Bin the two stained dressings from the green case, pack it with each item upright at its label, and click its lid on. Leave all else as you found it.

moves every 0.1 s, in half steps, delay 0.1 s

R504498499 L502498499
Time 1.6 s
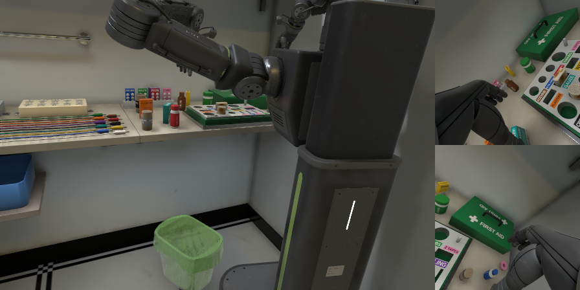C519 R563508553500600500481500598081t513490603i518589604m503590605r489590602l476588586e630446490 L474524511500600500519500402081t513510603i518411604m503411605r489410602l476412586e453489417

hold
Li501500500r500509501l500502501
R501500497 Lm501500500r500536496l502520506
Li502500500m502500500r502554473l505545497
Lr502544457l506551473
Lr502520462l503532461
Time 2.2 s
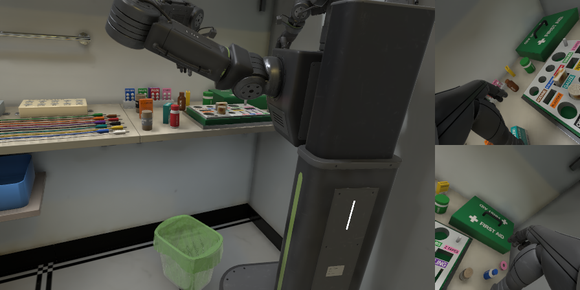C519 R563508553500600500481500598081t513490603i518589604m503590605r489590602l476588586e630446490 L474524511500600500519500402081t513510603i519411604m504411605r489447597l478434591e453489417

Ll502511471
Ll500500486
Lr500500496l501500495
Lr500499497l500499497
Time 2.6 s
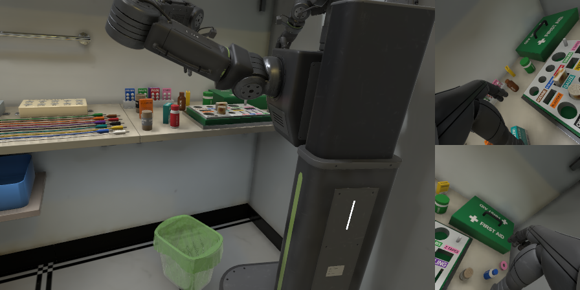C519 R563508552500600500481500598081t513490603i518589604m503590605r489590602l476588586e630446490 L474524511500600500519500402081t513511603i520411604m505411605r491467559l482468553e453489417

Ri501500500r500491501l500498501
Rm501500500r500464495l502480506 Lr500500499
Ri502500500m502500500r502446473l505455497
Rr502457456l506449473
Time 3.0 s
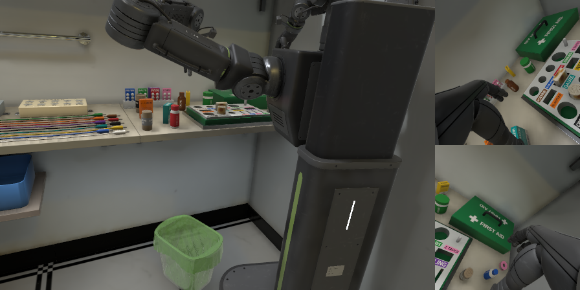C519 R563508552500600500481500598081t513490603i518589604m504590605r489576603l477582588e630446490 L474524511500600500519500402081t513511603i520411604m505411605r491466556l482467550e453489417

Rl503468461
Rl502489471
Rl501499488
Rr500500496l501500495
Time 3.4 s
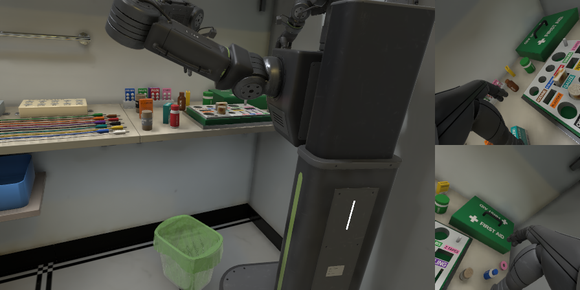C519 R563508552500600500481500598081t513489603i520589604m505590605r491533560l482533556e630446490 L474524511500600500519500402081t513511603i520411604m505411605r491466556l482467550e453489417

Rr500501497l500501497 B500504503
Rr500501497l500501497 B499514512
Rr500500499 L499500496 B497527523
B495539533
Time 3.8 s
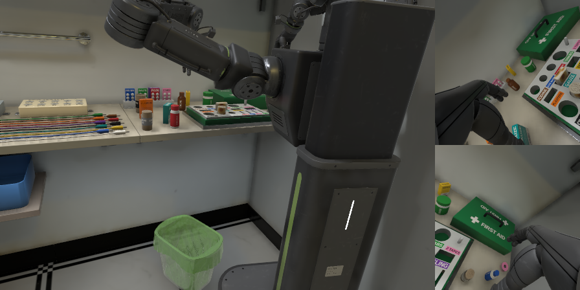C519 R560508552500600500480500598081t513489603i520589604m505590605r491534556l482533551e627446491 L472524509500600500520500402081t513511603i520411604m505411605r491466556l482467550e451489415

B493549541
B493554546
B493555547
B493553545
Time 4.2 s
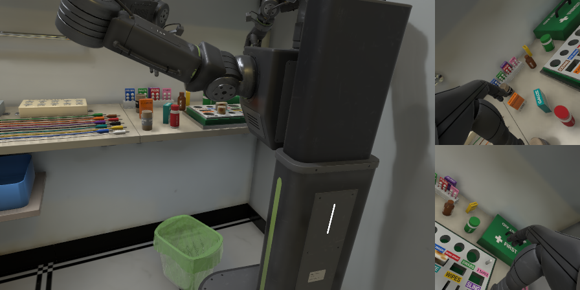C519 R526508542500600500469500595081t513489603i520589604m505590605r491534556l482533550e601446490 L444524489500600500531500405081t513511603i520411604m505411605r491466556l482467550e436489393

B493547540
B495537532
B497525522
B499512510
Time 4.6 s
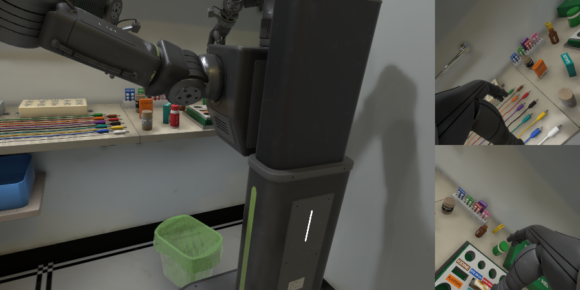C519 R494508528501600500457500590081t513489603i520589604m505590605r491534556l482533550e576446485 L418525465501600500543500410081t513511603i520411604m505411605r491466556l482467550e422489370

hold
hold
hold
hold
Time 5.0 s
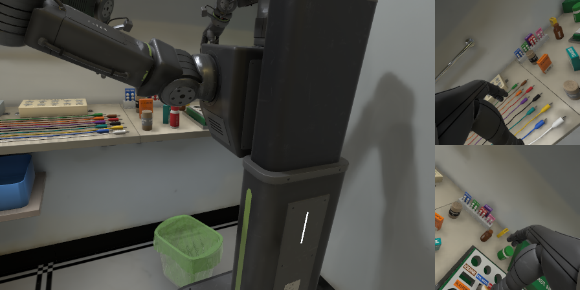C519 R491508527500600500456500590081t513489603i520589604m505590605r491534556l482533550e572446485 L416524463500600500544500410081t513511603i520411604m505411605r491466556l482467550e420489367

hold
hold
hold
hold
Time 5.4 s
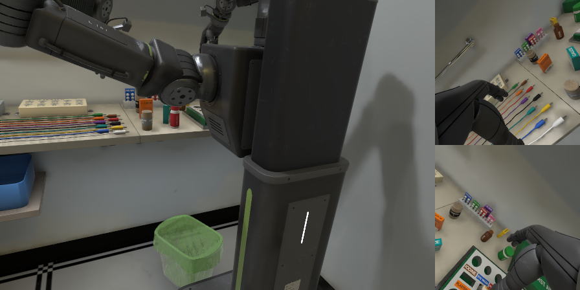C519 R490508526500600500456500590081t513489603i520589604m505590605r491534556l482533550e571446485 L416524462500600500544500410081t513511603i520411604m505411605r491466556l482467550e421489367

R498502494497500503500
R481508484488502513500
R457520467470506529500
R430526446447512546500
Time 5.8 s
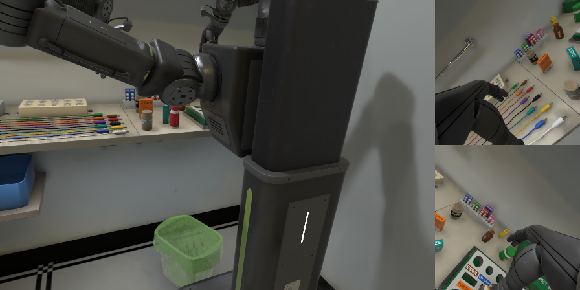C519 R489509525498600498456501590081t513489603i520589604m505590605r491534556l482533550e571446485 L416524462500600500544500410081t513511603i520411604m505411605r491466556l482467550e421489367

R407524426423520562500
R390504409398530575500
R384472403371542584500
R391428416345554587500
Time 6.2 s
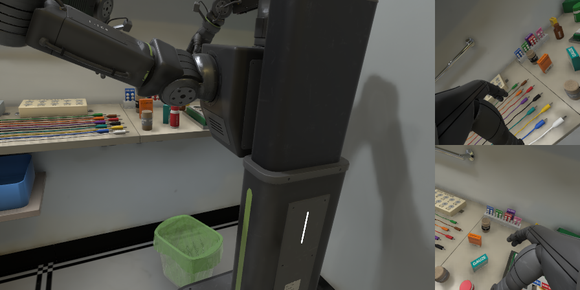C519 R472512512464585460462525589081t513489603i520589604m505590605r491534556l482533550e570452496 L416524463500600500544500410081t513511603i520411604m505411605r491466556l482467550e420489367

R411384453322562588500
R442352516299570584500
R482346593281576576500
R529368671265576569500
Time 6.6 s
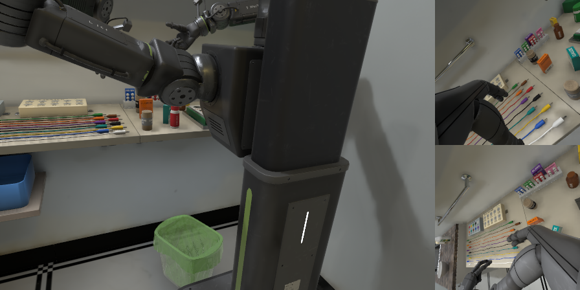C519 R453493501420493440459580544081t513489603i520589604m505590605r491534556l482533550e572468515 L416524462500600500544500410081t513511603i520411604m505411605r491466556l482467550e421489367

R578420731258572563500
R623488765258570561500e578672554
R661558768263566559500e586664529
R684620740273564555500e595656507
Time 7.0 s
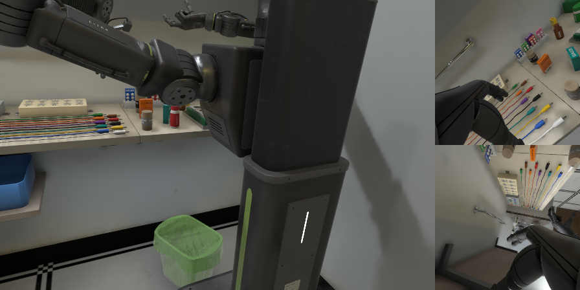C519 R462474540430442543428553455081t513489603i520589604m505590605r491534556l482533550e583495528 L416524463500600500544500410081t513511603i520411604m505411605r491466556l482467550e421489367

R696662693286562552500e596634487
R695680635304560547500e590618472
R685676581324558544500e584592463
R668656536345554538500e580570457
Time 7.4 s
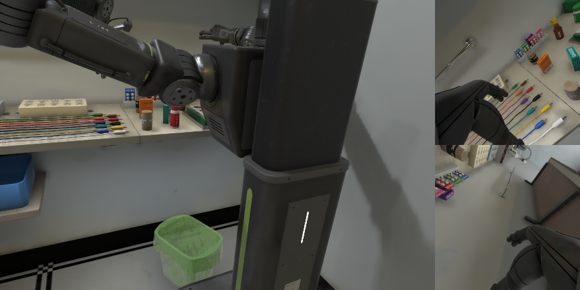C519 R495501578465529589409467475081t513489603i520589604m505590605r491534556l482533550e600519528 L416524463500600500544500410081t513511603i520411604m505411605r491466556l482467550e421490367

R645632504368548529500e571552456
R620602484391540523500e558532461
R596576476414532516500e548524464
R570550475438524511500e535514474
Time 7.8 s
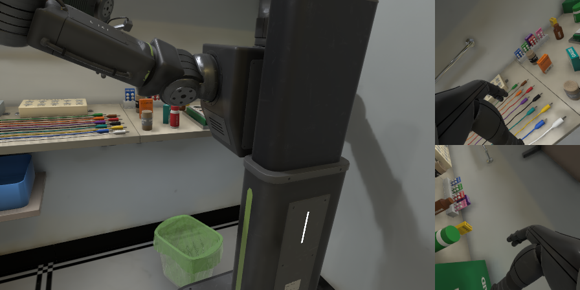C519 R522528581474585546419455538081t513489603i520589604m505590605r491534556l482533550e613529520 L416524463500600500544500410081t513511603i520411604m505411605r491466556l482467550e421490367

R546530480460516507500
R524514489
hold
R503500497497500499500
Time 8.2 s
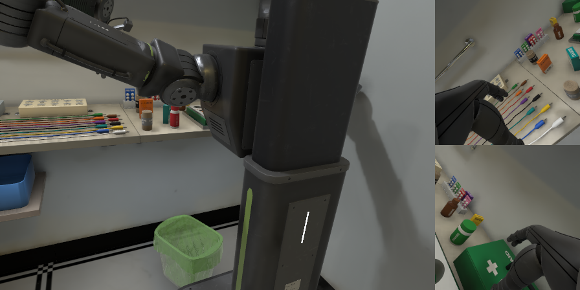C519 R532535577473594523427465559081t513489603i520589604m505590605r491534556l482533550e618531516 L416524463500600500544500410081t513511603i520411604m505411605r491466556l482467550e420490367

hold
hold
hold
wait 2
R501496497
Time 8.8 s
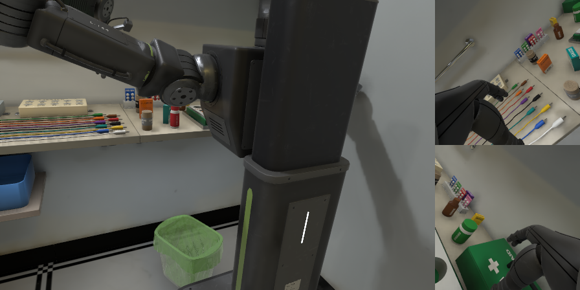C519 R532535577474594521427466559081t513489603i520589604m505590605r491534556l482533550e618531516 L416524463500600500544500410081t513511603i520411604m505411605r491466556l482467550e420490367

hold
hold
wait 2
L497498503502502499500
L487496518506510500500
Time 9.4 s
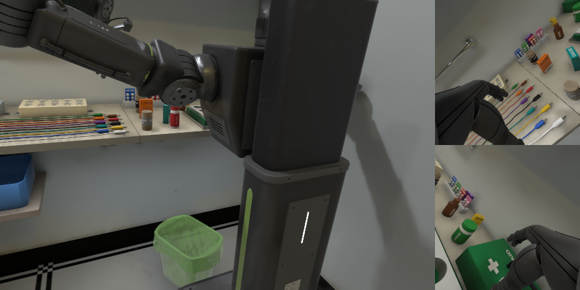C519 R532535577474594522427466559081t513489603i520589604m505590605r491534556l482533550e618531516 L416524463500600500544500410081t513511603i520411604m505411605r491466556l482467550e420490367

L473496540513522501500e465542526
L454500565520532503500e446574544
L436508585527540504500e437602560
L421524595531540507500
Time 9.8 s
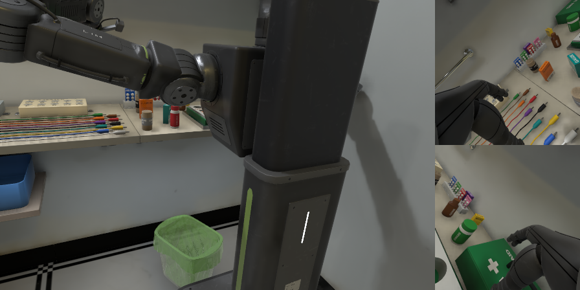C519 R532535577474594522427466559081t513489603i520589604m505590605r491534556l482533550e618531516 L410524471500600508531508405081t513511603i520411604m505411605r491466556l482467550e415496371

L415542597533538509500
L417560592531532509500
L428574581526524507500e482628576
L443574565520516507500e495610564
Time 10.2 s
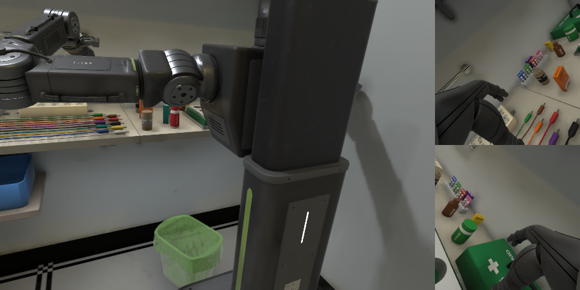C519 R532535577474594522427466559081t513489603i520589604m505590605r491534556l482533550e618531516 L395532488500596526508526404081t513511603i520411604m505411605r491466556l482467550e406519384

L463560544515510505500e502582544
L481534524
hold
hold
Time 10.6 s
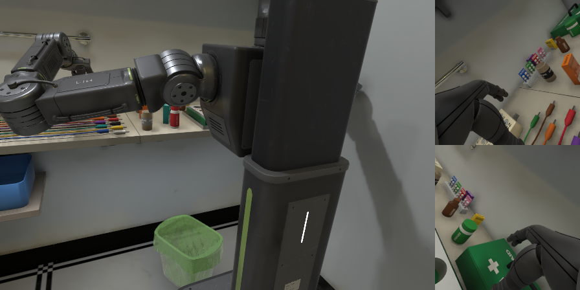C519 R532535577474594522427466559081t513489603i520589604m505590605r491534556l482533550e619531516 L389541496500594534501534406081t513511603i520411604m505411605r491466556l482467550e405534392

L501500497
hold
hold
R502496499 L501494497
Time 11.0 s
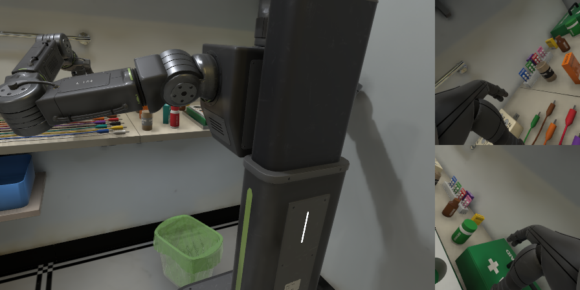C519 R532535577474594522427466559081t513489603i520589604m505590605r491534556l482533550e619531516 L389542496500594534502534406081t513511603i520411604m505411605r491466556l482467550e405535393

R502488499e496492501 L502486499e499490503
R501474497e496478501 L502472499e499476503
R501460497e496464501 L501460497e499464503
R501448497e495456504 L501448497e500458504
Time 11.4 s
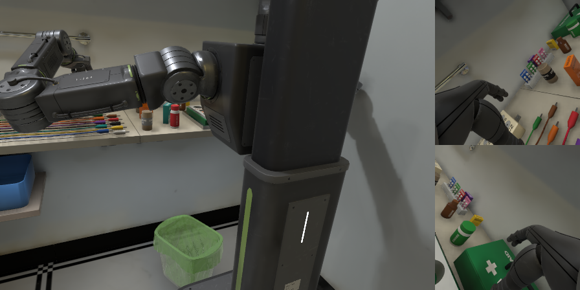C519 R532532577474594522427466559081t513489603i520589604m505590605r491534556l482533550e618529516 L389538497500594534502534406081t513511603i520411604m505411605r491466556l482467550e405533393

R501444497e495454504 L501444497e500456506
R502444499e496450501 L502444499e500454504
R502446499e496448501 L501444497e500450504
R502446499e498448501 L501446497e501448502
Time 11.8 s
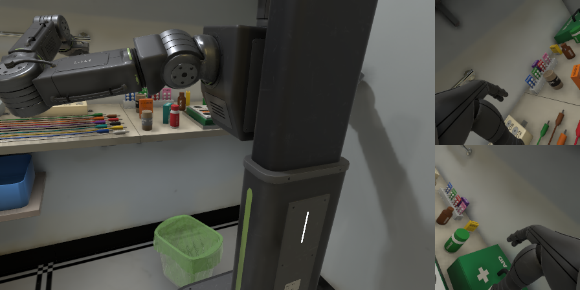C519 R532522577474594522427466559081t513489603i520589604m505590605r491534556l482533550e618521516 L389529497500594534502534406081t513511603i520411604m505411605r491466556l482467550e405525393

R501444497e498446501 L501444497e499448503
R501448497e498450501 L502448499e499450503
R501448497e498452501 L502448499e499452503
R502452499e498454501 L501452497e501454502
